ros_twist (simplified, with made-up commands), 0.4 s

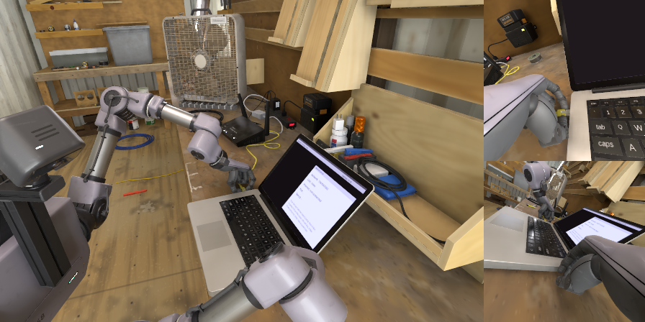R 632 34 23, -16 34 -93, 12 94 33, 5, tips 15 37 124, 21 57 125, 5 57 126, -12 58 122, -31 59 110. L 498 393 6, 19 -17 -97, -65 -76 1, 2, tips 11 -34 108, 22 -56 111, 5 -45 63, -12 -43 55, -28 -40 51. Base. Camera 614 -412 541, -13 88 -46, 99 13 -4

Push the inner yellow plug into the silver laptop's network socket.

right_twist: {linear: {x: 0.000, y: 0.000, z: 0.000}, angular: {x: 0.00, y: 0.00, z: 0.00}}
right_gripper: {position: 0.005}
right_thumb: {thumb_x: 0.000, thumb_y: 0.000, thumb_z: 0.000}
right_index: {index_x: 0.000, index_y: 0.000, index_z: 0.000}
right_middle: {middle_x: 0.000, middle_y: 0.000, middle_z: 0.000}
right_ring: {ring_x: 0.000, ring_y: 0.000, ring_z: 0.000}
right_little: {little_x: 0.000, little_y: 0.000, little_z: 0.000}
left_twist: {linear: {x: -0.002, y: -0.005, z: 0.005}, angular: {x: -0.11, y: -0.07, z: -0.09}}
left_gripper: {position: 0.000}
left_thumb: {thumb_x: 0.000, thumb_y: 0.000, thumb_z: 0.000}
left_index: {index_x: 0.000, index_y: 0.000, index_z: 0.000}
left_middle: {middle_x: 0.000, middle_y: 0.000, middle_z: 0.000}
left_ring: {ring_x: 0.000, ring_y: 0.000, ring_z: 0.000}
left_little: {little_x: 0.000, little_y: 0.000, little_z: 0.000}
cmd_vel: {linear: {x: 0.000, y: 0.000}, angular: {z: 0.000}}
